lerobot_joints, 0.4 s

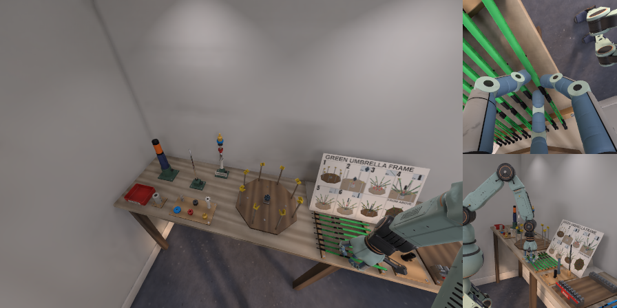R joints 27 33 121 12 18 -157, 345 -191 20, 1 0 -100, -49 87 -1, 18, tips 0 -22 147, 7 5 146, -20 9 147. Torso joints 271. Base. Camera 54 230 740, 72 18 -67, 24 -97 0
{"j1.pos": 26.9, "j2.pos": 33.5, "j3.pos": 121.2, "j4.pos": 11.6, "j5.pos": 18.1, "j6.pos": -157.4, "grip.pos": 13, "thumb_x.pos": 0.0, "thumb_y.pos": -21.6, "thumb_z.pos": 147.0, "index_x.pos": 7.0, "index_y.pos": 4.5, "index_z.pos": 145.8, "middle_x.pos": -19.9, "middle_y.pos": 8.6, "middle_z.pos": 146.7, "t1.pos": 271.5, "forward.pos": 0.0, "left.pos": 0.0, "turn_left.pos": 0.0}

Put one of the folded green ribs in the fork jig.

{"j1.pos": 26.0, "j2.pos": 28.9, "j3.pos": 122.1, "j4.pos": 13.8, "j5.pos": 21.2, "j6.pos": -149.2, "grip.pos": 3, "thumb_x.pos": 0.0, "thumb_y.pos": -20.8, "thumb_z.pos": 146.8, "index_x.pos": 0.2, "index_y.pos": 0.7, "index_z.pos": 141.6, "middle_x.pos": -17.5, "middle_y.pos": 10.2, "middle_z.pos": 146.2, "t1.pos": 271.5, "forward.pos": -0.1, "left.pos": -0.2, "turn_left.pos": 0.0}
